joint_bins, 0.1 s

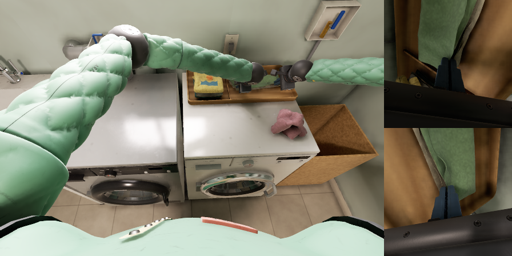R joints 87 58 -119 92 -127 32 -34, 875 -457 42, 55 5 -83, 83 7 56, 2. L joints 80 -3 -112 73 49 -67 8, 859 -250 40, 55 5 -83, -83 -7 -56, 2. Torso joints 826. Base. Head 0 56. Camera 138 -8 722, 55 0 -83, 0 -100 0

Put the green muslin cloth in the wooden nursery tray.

128 128 128 128 128 128 128 40 128 128 128 129 128 128 128 40 128 128 128 128 128 128
